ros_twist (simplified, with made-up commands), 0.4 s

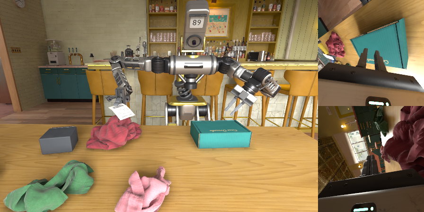R 407 -422 171, 99 -5 -12, -12 1 -99, 0. L 411 130 142, -7 -57 -82, 52 68 -52, 20. Base. Camera 1204 -211 402, -96 0 -28, 0 100 0

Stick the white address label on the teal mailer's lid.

right_twist: {linear: {x: 0.022, y: 0.299, z: -0.012}, angular: {x: -0.01, y: 0.00, z: 0.63}}
right_gripper: {position: 0.000}
left_twist: {linear: {x: 0.012, y: -0.021, z: 0.007}, angular: {x: 0.37, y: -0.25, z: -0.66}}
left_gripper: {position: 0.024}
cmd_vel: {linear: {x: 0.000, y: 0.000}, angular: {z: 0.000}}
